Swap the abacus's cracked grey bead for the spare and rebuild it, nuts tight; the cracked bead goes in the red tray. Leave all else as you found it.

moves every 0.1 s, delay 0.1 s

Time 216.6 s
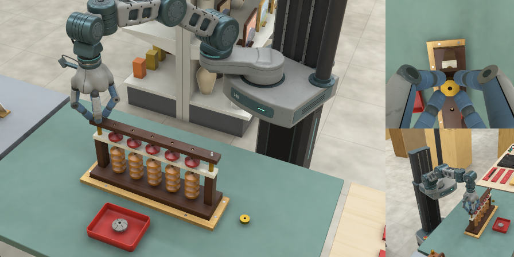C539 R437703518500600500599500517024t500479657i521500658m500522657r479500658e484647571

R500499500500558500500t500510495i483500490m500483491r518500490e513483494
R500498500500558501500i483500491m500484492r517500491
R500499500500560501500e504494497
R500498500500561500500
R500499500500561500500e502496499
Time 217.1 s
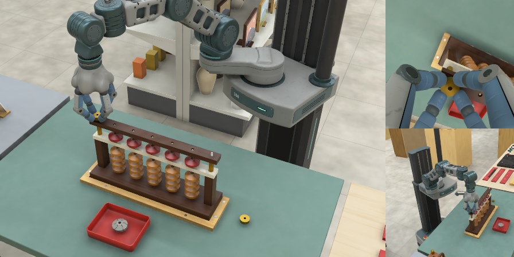C539 R437704519500600500561500421021t500480656i520500657m500520656r481500657e488642570

R500498500500560500500
R500498500500560500500
R500499500500561500500
R500498500500561500500e502494499
R500498499500561500500
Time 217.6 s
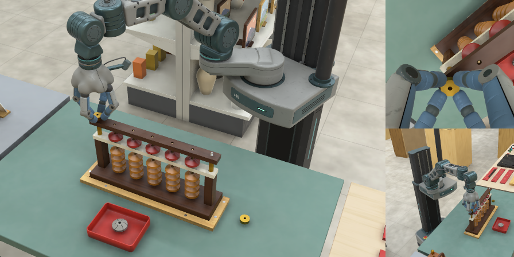C539 R437704519500600500456500410021t500481656i520500657m500520656r481500657e488641569

R500499499500561500500
R500498500500561500500
R500498500500560501500e502498499
R500499500500561501500
R500498500499561500500
